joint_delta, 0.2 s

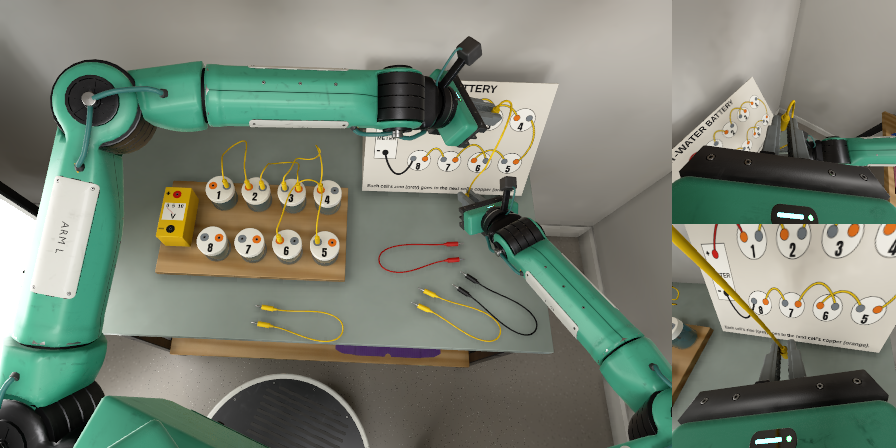R joints 87 42 -112 86 -104 16 15, 764 -180 145, 60 50 -63, 64 -77 0, 11. L joints 114 12 -107 80 -93 28 33, 742 -135 458, 57 -63 -52, -74 -67 0, 11. Torso joints 648. Base. Camera 236 -74 1062, 35 14 -93, 39 -92 1

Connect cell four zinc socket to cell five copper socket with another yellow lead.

R509499501508512508492489 L511513484530455498563489 B500500500
